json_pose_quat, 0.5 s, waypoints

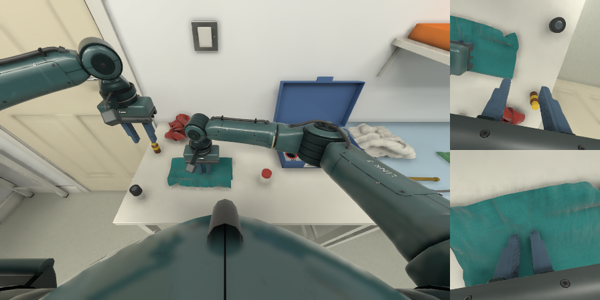R 430 76 14, -1 2 -100, 0 100 2, 16. L 432 236 183, 0 0 -100, 0 100 0, 40. Base. Head 0 48. Camera 108 0 490, 67 0 -74, 0 -100 0
{"right": {"position": [0.430, 0.076, 0.014], "rotation": [0.006, 0.001, -1.000, -0.008], "gripper": 0.016}, "left": {"position": [0.432, 0.236, 0.183], "rotation": [0.002, 0.002, 1.000, -0.001], "gripper": 0.040}, "base": [0.000, 0.000, 0.000], "head": [0.000, 0.838]}

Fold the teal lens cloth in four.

{"right": {"position": [0.430, 0.076, 0.012], "rotation": [0.007, 0.001, -1.000, -0.012], "gripper": 0.013}, "head": [-0.002, 0.836]}
